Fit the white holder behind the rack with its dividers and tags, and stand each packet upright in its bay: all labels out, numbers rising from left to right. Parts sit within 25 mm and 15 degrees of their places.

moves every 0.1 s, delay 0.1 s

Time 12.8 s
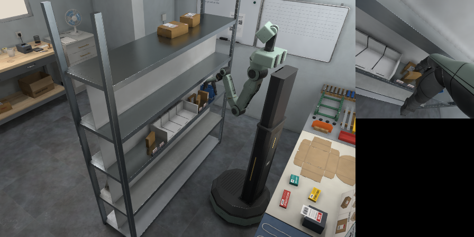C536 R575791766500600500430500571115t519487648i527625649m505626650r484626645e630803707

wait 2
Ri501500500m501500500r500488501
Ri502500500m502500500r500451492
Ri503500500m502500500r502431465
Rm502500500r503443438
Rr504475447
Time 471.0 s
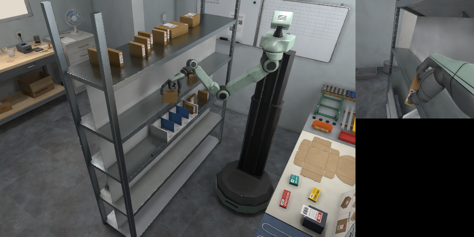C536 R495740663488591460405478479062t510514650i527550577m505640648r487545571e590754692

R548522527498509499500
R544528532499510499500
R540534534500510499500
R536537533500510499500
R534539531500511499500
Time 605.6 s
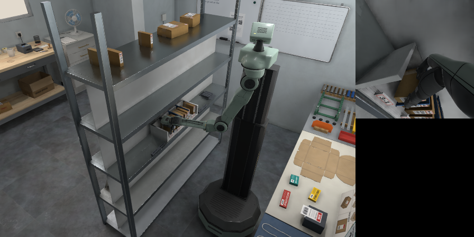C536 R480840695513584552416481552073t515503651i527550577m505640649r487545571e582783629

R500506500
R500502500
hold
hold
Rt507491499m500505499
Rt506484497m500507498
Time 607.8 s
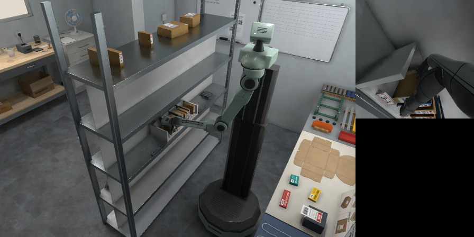C536 R480839695513584552416481551094t520485647i527550577m505646647r487545571e582783628

R521484488
R529486483
R533487474500502502500
R532485464500503505500
R527480456501504507500
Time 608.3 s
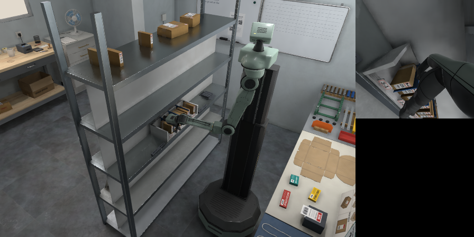C536 R492830686511585552417479552099t520481645i527550577m505647646r487545571e597788623

R521473451501504508500
R513466451502504509500
R506459454502504509500
R499454459503503509500
R494450464503502508500
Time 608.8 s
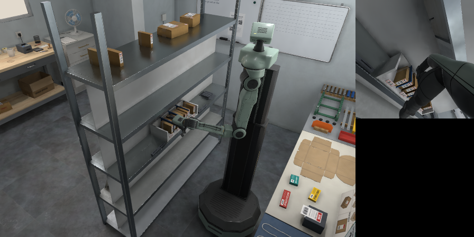C536 R501813661500584554425464556099t520481645i527550577m505647646r487545571e611789618

R491447467503502508500
R489446469504502507500
R487445471503502506500
R486445472503502506500
R486444472503502506500
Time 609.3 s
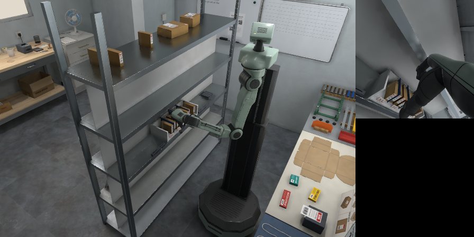C536 R496784643489580559434450555099t520481645i527550577m505647646r487545571e601788615

R487444472502502505500
R488445472501502504500
R488445471501502503500
R488445472501502503500
R488445472501502503500
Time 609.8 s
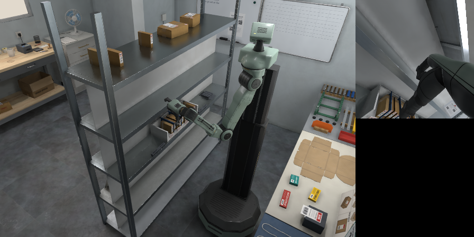C536 R489753628484576563441442556099t520481645i527550577m505647646r487545571e580782603

R487445473501502502500
R487444474500502502500
R487444475499501502500
R486443477499500502500
R484443480498500502500
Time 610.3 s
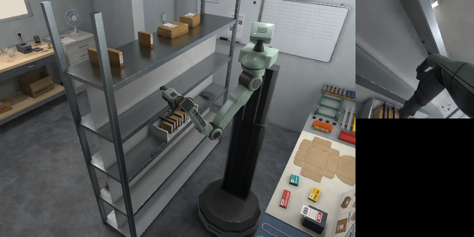C536 R482722613483575563445439557099t520481645i527550577m505647646r487545571e557765586

R483443483497500502500
R480442487497499502500
R478442493496498502500
R475443501494496502500
R472445509493495502500
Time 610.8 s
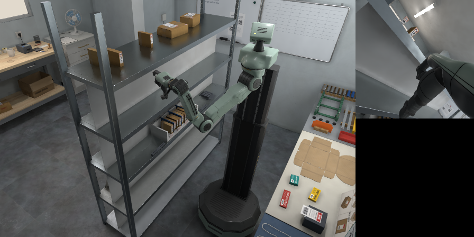C536 R472690604480578559447441561099t520481645i527550577m505647646r487545571e538737574

R468449519492494502500
R466455528491492502500
R464461536490490502500
R463465541490490503500
R462470544489489503500
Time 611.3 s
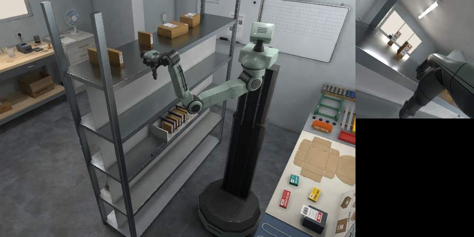C536 R454663614473586543440450562099t520481645i527550577m505647646r487545571e522708585

R461475546488487503500
R461480545487487504500
R461484542486486504500
R460488537486485503500
R461493527486485503500
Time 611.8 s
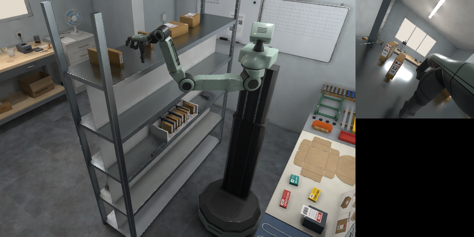C536 R432650637464592516428462558099t520481645i527550577m505647646r487545571e514687615

R462497519485485504500
R467501508486487504500
R475504497489490504500
R485504493493493503500
hold
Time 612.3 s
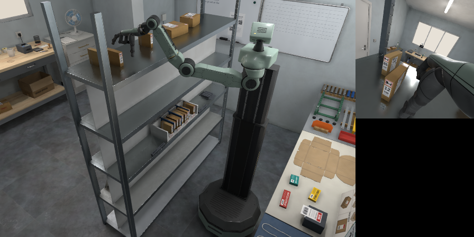C536 R413648643461591485416472547099t520481645i527550577m505647646r487545571e516673633

R499501499
hold
R500501501499500501500
hold
Rt500508503m500494502
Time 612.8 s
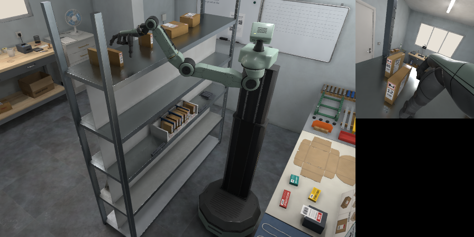C536 R412649642460590481415472545099t520481645i527550577m505647646r487545571e516674635

hold
hold
hold
hold
hold
hold
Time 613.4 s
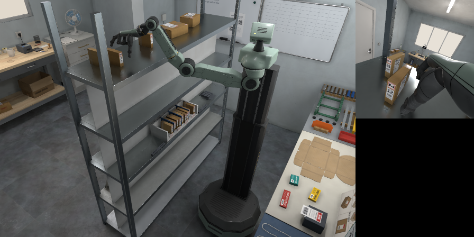C536 R411649642460590481416472545088t520489648i527550577m505641648r487545571e516674635

hold
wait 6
R495501494496500501500
R489502487491500501500
R486503483489499501500
R486503482491499501500
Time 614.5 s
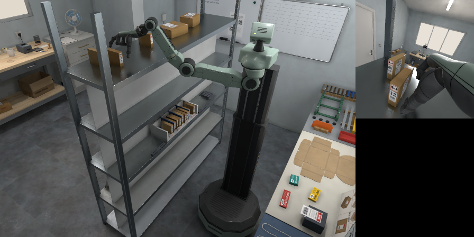C536 R409650639459588475416474547088t520489648i527550577m505641648r487545571e516673634

R490503482495500501500
R494502484498500501500
R498502490
hold
hold
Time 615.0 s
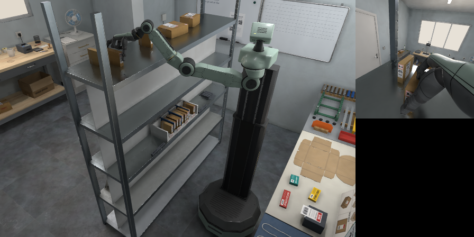C536 R404651630459585467415477548088t520489648i527550577m505641648r487545571e516672631

R500499501
hold
Rt498500499m500493502
Rt496506501
Rt495518503m500494502
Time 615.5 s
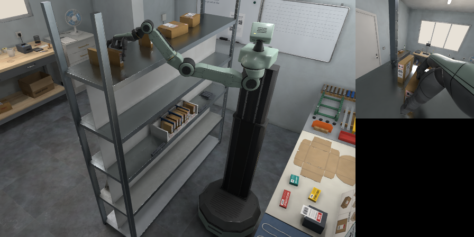C536 R404651631458585467415477548086t519489648i527550577m505639648r487545571e515672631

Rt494514503m500495501
Rt497514502m499495501
Rt495515501m499493501
Rt493515501
Rt493514501m501493502
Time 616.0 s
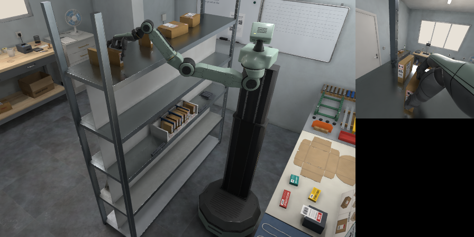C536 R404651630459585467415478548073t513502650i527550577m504638648r487545571e516672631

Rt495514501m502491503
Rt501512501
Rt506511502m501488503
hold
hold
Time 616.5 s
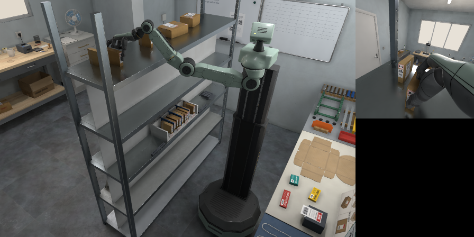C536 R404651631459585467415478548072t511504651i527550577m505640647r487545571e516672631

hold
hold
hold
R501499499
hold
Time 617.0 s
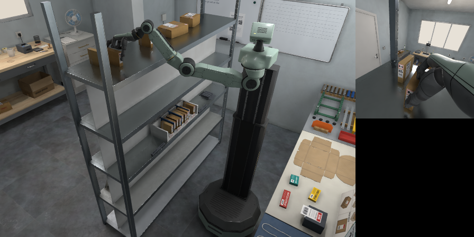C536 R404651630459585467415478548072t514504651i527550577m505640647r487545571e516672631

hold
hold
R505490497
R510480493
R518475488
R525477484
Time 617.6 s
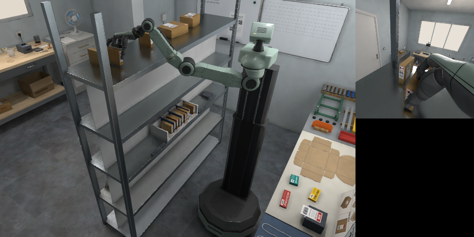C536 R406647629458585467415477548072t515504651i527550577m505640647r487545571e516670630

R530477480497498501500
R532477477494496501500
R538478474492494501500
R543481470489492502500
R545490466488491502500
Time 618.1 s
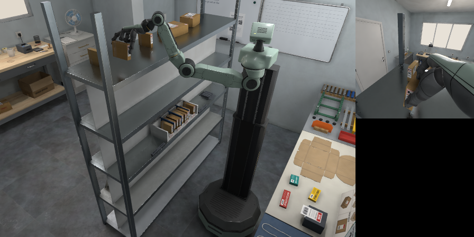C536 R422634617458581459414479546072t515504651i527550577m505640647r487545571e515672627

R544500464488491502500
R540514464488491502500
R535526465488491502500
R531537468490492501500
R528545473492493501500
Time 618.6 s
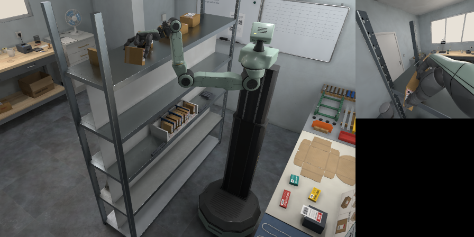C536 R445637597460566436409482538072t515504651i527550577m505640647r487545571e514691625

R525552477494494500500
R523555481495495500500
R521557487
R520558492
R520558497502499498500
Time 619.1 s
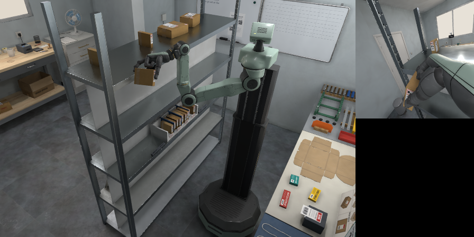C536 R459664586464558427407483533072t515504651i527550577m505640647r487545571e521724620

R521558502504500498500
R522557507505502498500
R522556510506502498500
R521554514508503497500
R521553517509504497500
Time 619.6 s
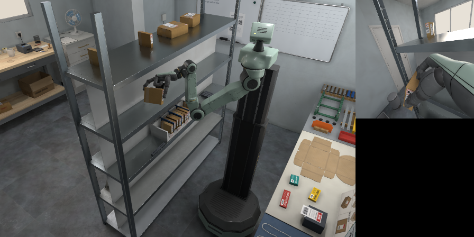C536 R470696588463563432408483534072t515504651i527550577m505640647r487545571e537752619

R520553520509504497500
R520552523510504497500
R520551525510505497500
R519550525509505497500
R517550525507504497500
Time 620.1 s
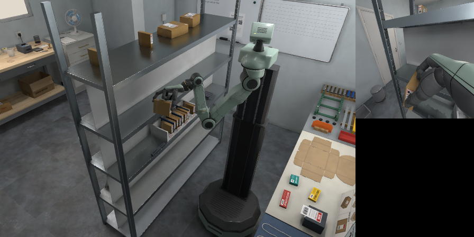C536 R481725600461575447410481539072t515504651i527550577m505640647r487545571e559772621

R516551526506503497500
R514552527504502498500
R513552528503502499500
R513552528502502499500
R513553527
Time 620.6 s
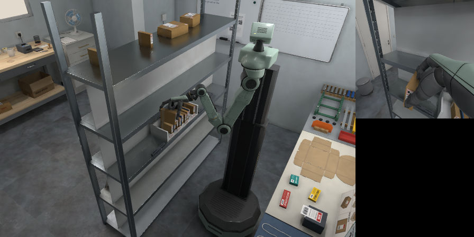C536 R490754615462582457411480542072t515504651i527550577m505640647r487545571e589786623

R513553527501501499500
R512553527501502499500
R512553527501502500500
R513553527501502500500
R513552527502502500500
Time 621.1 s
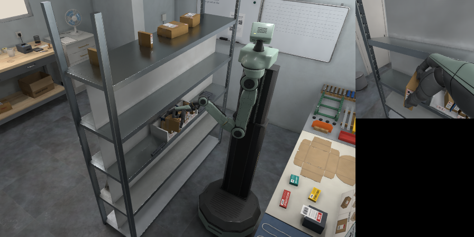C536 R497783630462583459412481543072t515504651i527550577m505640647r487545571e615790619

R512552527502502501500
R511553528502503501500
R511552528502503500500
R509550527502503500500
R507547527503503500500
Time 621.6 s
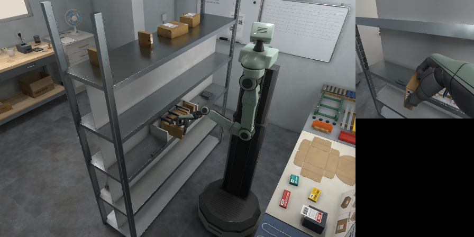C536 R503813646460584462414479546072t515504651i527550577m505640647r487545571e626789613

R503537522503503500500
R499524516
R498511509502501500500
R499503503
R500500500501501499500
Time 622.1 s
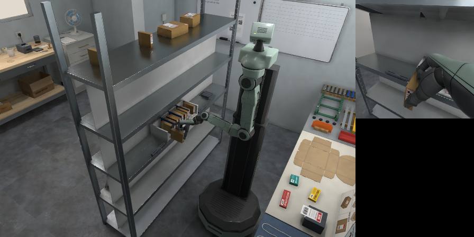C536 R504830656458584466415477548072t515504651i527550577m505640647r487545571e624789612

hold
R500499500
hold
hold
hold
R499499501
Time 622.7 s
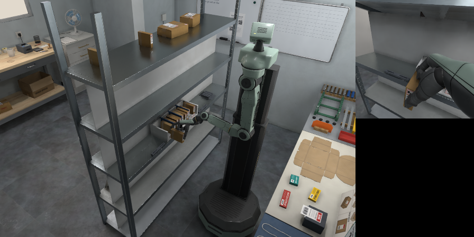C536 R504830657459585467416478549072t515504651i527550577m505640647r487545571e624789613

hold
R500500501
hold
hold
R491499507
R482499514501499499500
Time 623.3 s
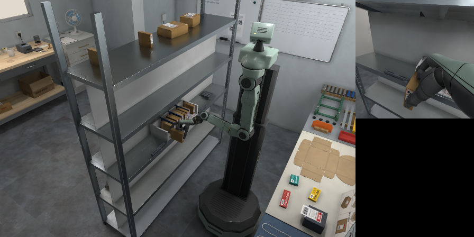C536 R504830657459585467416478549072t515504651i527550577m505640647r487545571e624789613

R475500518501499498500
R471500520
R470499520501500500500
R471499520
R472499520
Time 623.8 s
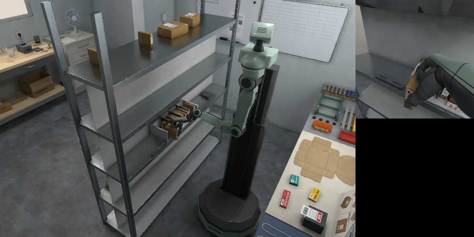C536 R490830667460586468415479548072t515504651i527550577m505640647r487545571e610789623

R471499520
R470499520
R472499519
R479503514
R487509509
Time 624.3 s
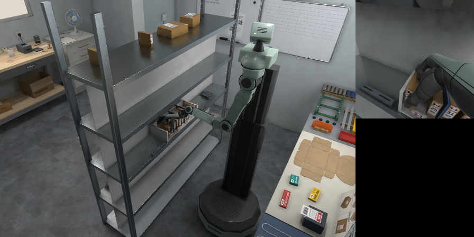C536 R474830678460586468415479548072t515504651i527550577m505640647r487545571e594786635

R495515504
R499517500
R500516499
R500512500
R501506500
